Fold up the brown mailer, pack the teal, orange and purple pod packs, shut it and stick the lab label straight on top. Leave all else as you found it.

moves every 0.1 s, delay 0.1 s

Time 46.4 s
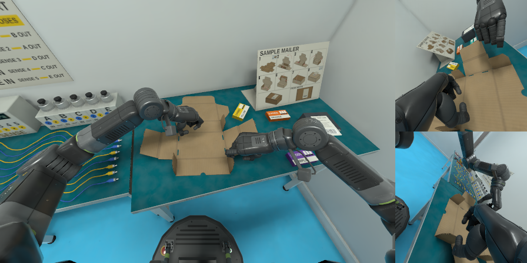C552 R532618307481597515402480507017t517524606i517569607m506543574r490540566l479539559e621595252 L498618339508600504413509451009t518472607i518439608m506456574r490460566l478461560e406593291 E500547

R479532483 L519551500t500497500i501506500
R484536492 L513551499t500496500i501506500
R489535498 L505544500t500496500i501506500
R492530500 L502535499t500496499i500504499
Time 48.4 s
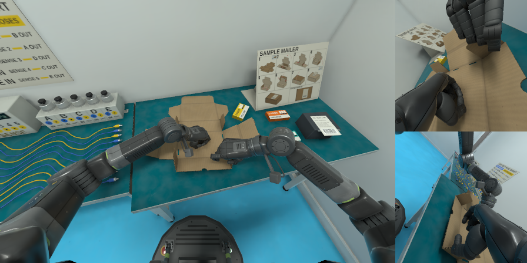C552 R524626315479597515403478506017t519524606i517570608m506543574r490540566l479539560e612604259 L504644340508600505414510451000t517459605i519447607m506456574r490460566l479461560e412604286 E500547

R499488531 Lt504480485i505520485m500500497
R498493532500500501500t494500500 Lm500500497r500500497l501500497
R498498529 Lt504480486m500500497r500500497l501500497
R498503526 Lm500500497
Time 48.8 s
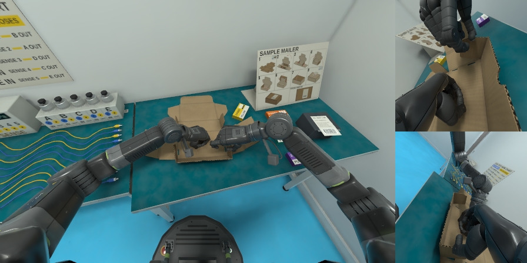C552 R523623326478596515403476506016t516525606i517570608m506543574r490540566l479539560e607603267 L504644340508600505414510451000t517458604i519448606m507456570r491460562l479461556e412604286 E500547

R498506524500499501500t497500501 Lm500500497r500500497l500500498
R497509523 Lm500500497l500500498
R497511523t500499501 Lm500500497r499500497l500500498
R497509521501500500500 Lm500500497l500499498
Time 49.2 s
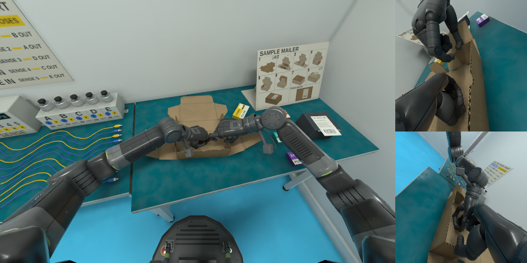C552 R522625335477596515403476506016t514525606i517570608m506543574r490540566l479539560e603604272 L504644340508600505414510451000t517458604i519448606m507456566r491460559l479461553e412604286 E500547

R503490515503500500500t502499501 Lm500500497r500499498
R509471512505501499500 Lm500499498l500499499
R514462523506501500500t502499501 Ll500499499
R514469537506501499500t502500500 Lm500499499r499499499
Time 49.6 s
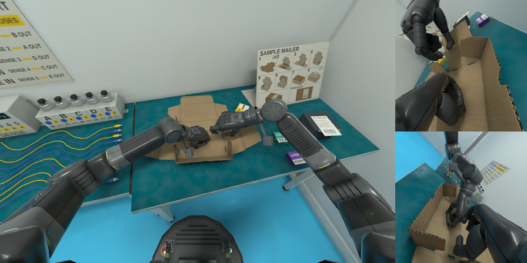C552 R525616342478595521403477505017t516524607i517570608m506543574r490540566l479539560e603600276 L504644340508600505413510451000t517458605i519448606m507455563r491459557l479460552e412604286 E500547

R508486550506501499500 Ll500499499
R502498555507502499500 Lr499499499
R496507557507502499500 Lr500498499
R494510556507502499500
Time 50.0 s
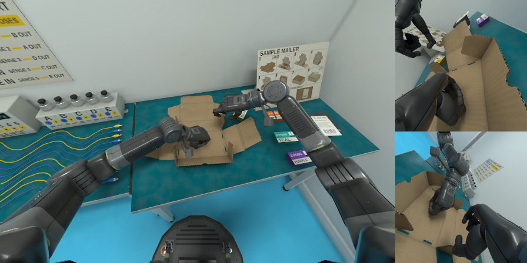C552 R527614363480594529403477505017t517524607i517570608m506543574r490540566l479539560e595596286 L504644339508600505413510451000t517458605i519448606m507455563r490458556l478459551e412604286 E500547

R493514555507501498500
R493518552507502498500
R492528537507502499500
R492537519506502499500
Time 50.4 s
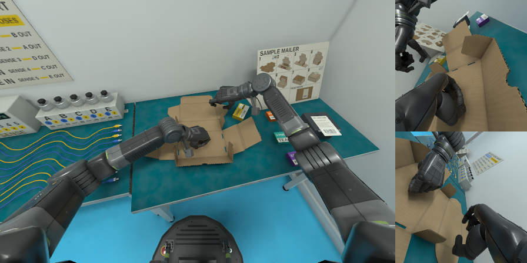C552 R525621382482591536403478505017t517524607i517570608m506543574r490540566l479539560e582593295 L504644339508600505413510451000t517458604i519448606m507455563r490457556l478459551e413604286 E500547

R494538505505501499500
R495530500504501499500
R497517498
hold
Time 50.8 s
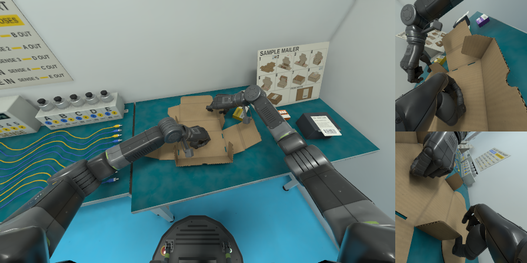C552 R523633384483590541402479505017t517524607i517570608m506543574r490540566l479539560e579598293 L504644339508600505413510451000t517458604i519448606m507455563r490457556l478459551e412604286 E500547

R500500499
hold
hold
R498505501501499500500
R495510502501498500500
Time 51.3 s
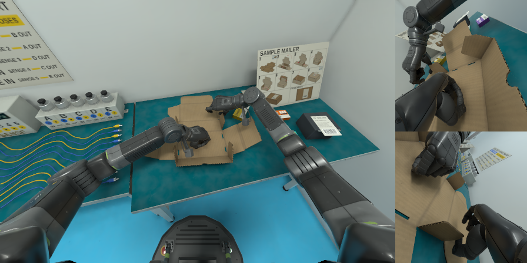C552 R523634384483589542402479505017t517524607i517570608m506543574r490540566l479539560e579598293 L504644339508600505413510451000t517458605i519448606m507455563r490457556l478459551e412604286 E500547

R493514503500497500500
R493512502500497500500
R496509497
R499503491
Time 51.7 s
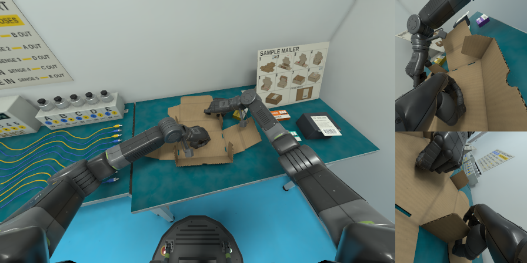C552 R520639384481589541402479501017t517524607i517570608m506543574r490540566l479539560e575599294 L504644339508600505413510451000t517458604i519448606m507455563r490457556l478459551e413604286 E500547

R501500491
R501498495
R500495497
R500490496t501500499
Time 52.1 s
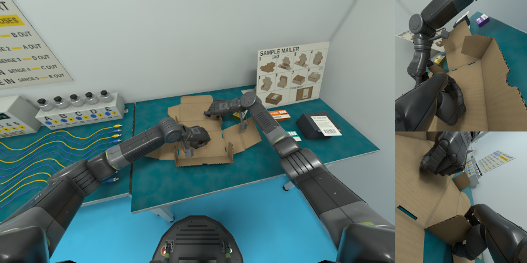C552 R521638382481589541402479501017t516524607i517570608m506543574r490540566l479539560e577600292 L504644339508600505413510451000t517458604i519448606m507455562r490457556l478459551e412604286 E500547

R501486494501500500500
R501484492502501501500
R500483490t502500500
R500482487501501501500t503500500
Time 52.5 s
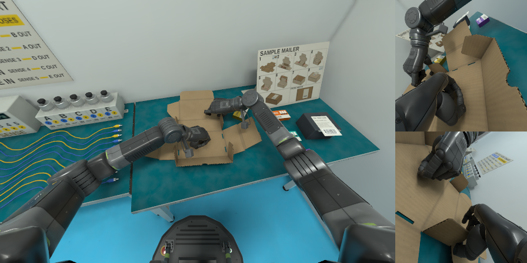C553 R521633380481588543402478501017t515524606i517570608m506543574r490540566l479539560e580601290 L504644339508600505413510451000t517458604i519448606m507455562r490457556l478459551e412604285 E500547

R501480483501500501500
R502480479502501501500
R501482475502501501500t505500499
R501485472502501501500e523504483
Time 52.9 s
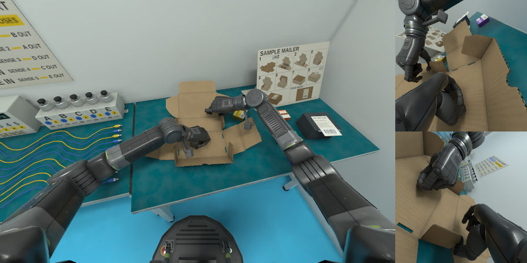C552 R521626374480587546403477501017t515524606i517570608m506543574r490540566l479539560e587602286 L504644339508600505413510451000t517458604i519448606m507455562r490457556l478459551e412604285 E500547

R502489469t506500500
R502493468501501501500
R502499471
R501503474
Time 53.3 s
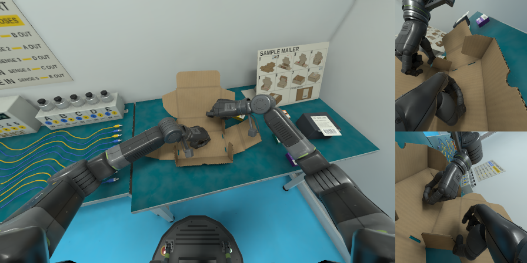C552 R522622363480586548403477501016t517525606i517570608m506543574r490540566l479539560e595604279 L504644339508600505413510451000t517458604i519448606m507455562r490457556l478459551e412604286 E500547

R501506476
R500509476t504499501
R500511476
R500512478500500501500
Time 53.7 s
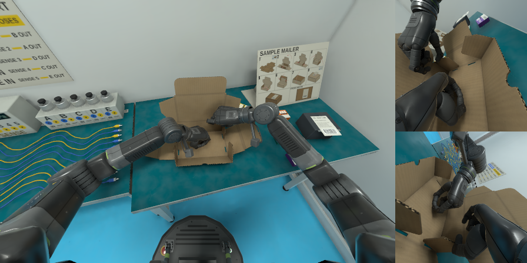C552 R522624354480586548403477501016t518525606i517570608m506543574r490540566l479539560e599606273 L504644340508600505413510451000t517458604i519448606m507455562r490457556l478459551e412604286 E500547

R500509486t503498501
R499508493t503498501
hold
Rt501498501
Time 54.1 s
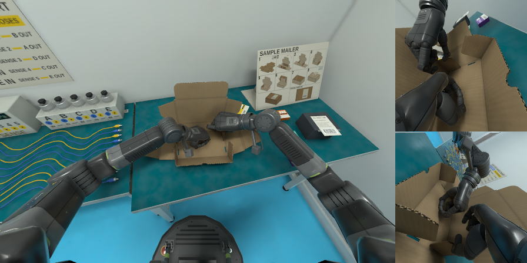C552 R522626350480585548403476501016t519525606i517570608m506543574r490540566l479539560e600607271 L504644340508600505414510451000t517458605i519448606m507455562r490457556l478459551e412604286 E500547

hold
Rt500498501
Rt500498501 L497497498
L495479498
Rt500498502 L489461497t504480485i504520486
Rt499497502 L482452496502501500500i505520485e480478506
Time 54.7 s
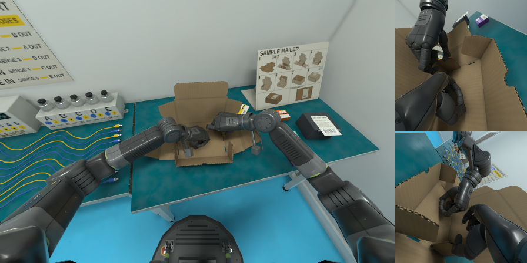C552 R522626350480586548403476502017t519525606i517570608m506543574r490540566l479539560e600607270 L503639339508600505413509451000t517458605i519449606m507455562r490457556l478459551e410601287 E500547

L477453493505502501500t504479484
L476454492507503502500i505520484
Rt499498501 L478456487508503502500t505478484
L479457483508503502500
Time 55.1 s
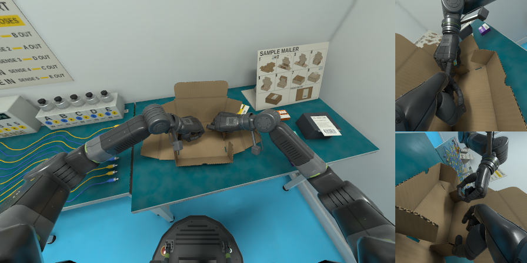C552 R522626350480586548403476502018t517524606i517570608m506543574r490540566l479539560e600607270 L495621337506599512412511454000t517458606i519449607m507455562r490457556l478459551e401593287 E500547

L480461475508504502500t504482487i504517487m500499498r500499498l500499499
Rt500499502 L480464470508504502500t503486490i503513490m500499497l500499498
L484474473506503502500t502491493i502509494r500499498
L491487485t501496496i501504497m500499498r499499498l500499498
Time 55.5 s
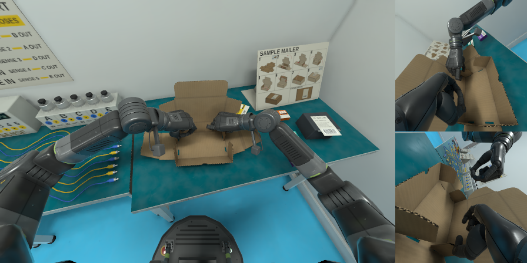C552 R522626350480586548403476502018t516524606i517570608m506543574r490540566l479539560e600607270 L487606327505597523410514459000t517458606i519449607m507454560r490456554l478458549e391587283 E500547

Lt500501499i501500500l500499499
Rt501499501 L501500501500500500500i500499500m500501503r500500502l501501502
Li500499500m500502505r500501504l501502504
Lm500502506r500502505l501502505
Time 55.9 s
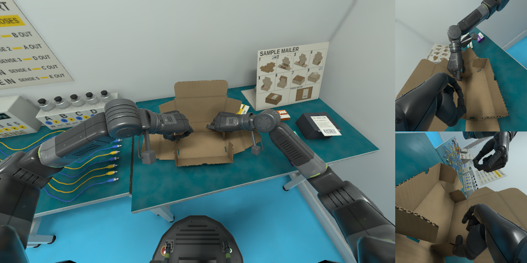C552 R522626350480586548403476502017t516525607i517570608m506543574r490540566l479539560e600607270 L485604325504597525409514460000t517460605i520448607m507454561r490456554l478458549e391587283 E500547

Lm500501505r500502504
Rt501498501 Lt502491495i502509495m500501504r500501503l501501503
L500500501t504483488i504516488m500500502r500500501l501500501
L500500502t504481486i505518486m500499498r500499498l500499498
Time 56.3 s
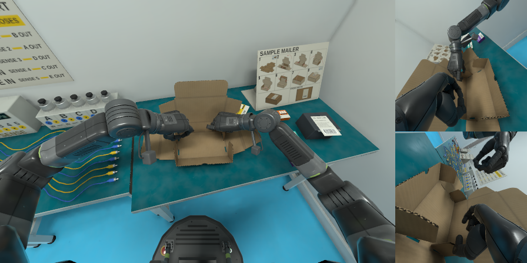C552 R522626350480586548403476502017t516525607i517570608m506543574r490540566l479539560e600607270 L485604325504597525409514460000t517459605i519449607m507456567r490459560l478460554e391587283 E500547

Rt502498501 Lt503485489i504513490m500500497l500499498
L500500501t502490493i503509494m500500497r500499497l500499498
Lt501494496i502504497m500500497r500499498l500499498
Lt500499499i501500500r500499498
